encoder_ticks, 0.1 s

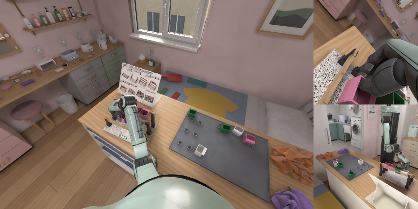R joints -39 27 92 22 -84 -46, 524 473 146, 19 4 -98, 6 100 5, 0, tips 19 49 149, 31 66 150, 8 66 150, -13 52 68. Torso joints 714. Base. Camera 105 28 845, 64 24 -73, 35 -94 0
1600,2356,3100,2298,1093,1529,0,19,49,149,31,66,150,8,66,150,-13,52,68,714,0,0,2048

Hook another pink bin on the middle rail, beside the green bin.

1599,2352,3098,2297,1099,1528,0,21,64,144,29,60,148,7,59,147,-13,52,68,714,0,0,2048
